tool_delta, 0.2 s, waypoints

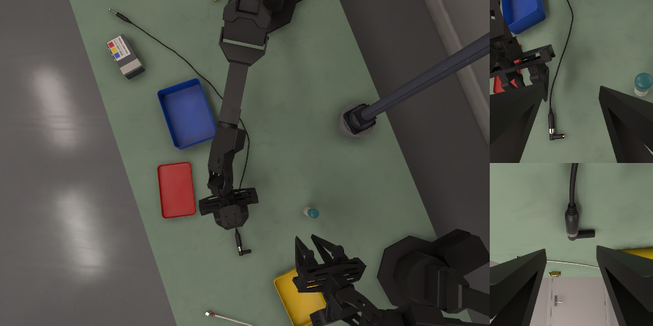R -35 866 -96, 14 65 -75, 97 5 22, 36. L 128 687 -111, -37 76 54, 91 42 3, 40. Camera 932, -1 100 9, 100 1 0

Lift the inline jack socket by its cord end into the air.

R506496511499501506499 L500500500500500500500
